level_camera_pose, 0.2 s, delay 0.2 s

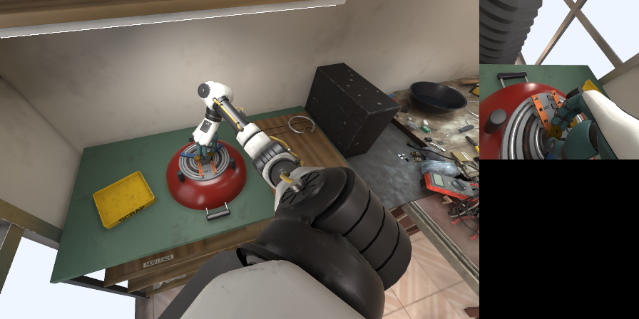R -117 587 505, -1 100 0, -59 -1 -81, 16, tips 15 31 124, 24 62 125, 6 61 125, -10 42 56, -22 42 51. Base. Head -51 51. Camera 732, 0 78 63, 100 0 0
R471647376499600500441499419016t500500500i500500500m500500500r500500500l500500500 B500500500 E500500

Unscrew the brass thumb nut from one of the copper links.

R471646376500600501422501437016t500499500i500501500m500501500r500499500
